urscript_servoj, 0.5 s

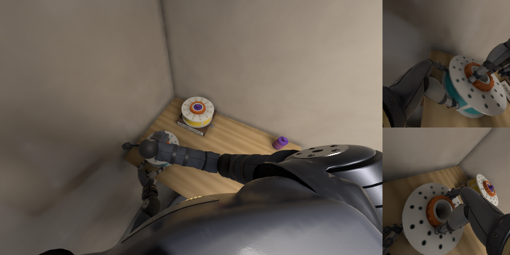R joints 21 0 -59 95 -18 -99 76, 447 32 84, 0 0 -100, 93 -37 0, 89, tips 14 -6 124, 24 98 125, 5 99 125, -10 43 56, -22 41 51. L joints -29 11 -30 108 -66 -37 145, 370 95 35, 65 -53 -54, -60 -80 7, 96, tips 17 11 123, 23 -93 127, 6 -106 125, -10 -40 66, -21 -39 59. Torso joints 877. Base. Head -20 57. Camera 115 -23 714, 51 -19 -84, -34 -94 0
servoj([0.3734, 0.0055, -1.0357, 1.6659, -0.3195, -1.7342, 1.3337]) # right
rq_move(18) # right
set_thumb([0.014, -0.006, 0.124]) # right
set_index([0.024, 0.098, 0.125]) # right
set_middle([0.005, 0.099, 0.125]) # right
set_ring([-0.010, 0.043, 0.056]) # right
set_little([-0.022, 0.041, 0.051]) # right
servoj([-0.5137, 0.2006, -0.5227, 1.8826, -1.1455, -0.6481, 2.5353]) # left
rq_move(1) # left
set_thumb([0.017, 0.011, 0.123]) # left
set_index([0.023, -0.093, 0.127]) # left
set_middle([0.006, -0.106, 0.125]) # left
set_ring([-0.010, -0.040, 0.066]) # left
set_little([-0.021, -0.039, 0.059]) # left
set_torso([0.877])
set_base([0.000, 0.000, 0.0000])
set_head([-0.3507, 1.0016])

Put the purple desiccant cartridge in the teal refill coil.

servoj([0.3880, 0.0053, -1.0165, 1.7328, -0.3180, -1.8132, 1.3112]) # right
rq_move(1) # right
set_thumb([0.015, -0.012, 0.123]) # right
set_index([0.024, 0.106, 0.124]) # right
set_middle([0.006, 0.106, 0.125]) # right
set_ring([-0.010, 0.040, 0.062]) # right
set_little([-0.021, 0.040, 0.055]) # right
servoj([-0.5409, 0.2194, -0.5168, 1.9206, -1.1364, -0.6522, 2.5272]) # left
rq_move(0) # left
set_thumb([0.015, 0.012, 0.123]) # left
set_index([0.024, -0.105, 0.124]) # left
set_base([0.000, 0.000, -0.0002])
